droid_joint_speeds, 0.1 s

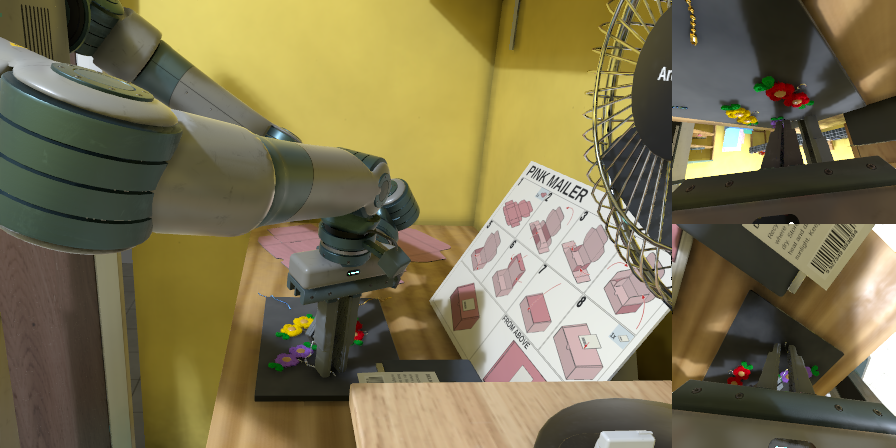R joints 74 21 -95 92 -99 76 121, 581 -36 23, -7 10 -99, -77 -64 -1, 14. L joints 48 29 -62 81 -73 73 100, 552 16 34, -33 -74 -58, 92 -40 0, 2. Torso joints 750. Base. Camera 677 -667 416, -15 94 -30, 98 17 5

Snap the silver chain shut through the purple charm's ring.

[0.00, 0.00, 0.00, 0.00, 0.00, 0.00, 0.00, 0.89, 0.00, 0.00, 0.00, 0.00, 0.00, 0.00, 0.00, 1.00, 0.000, 0.000, 0.000, 0.00]
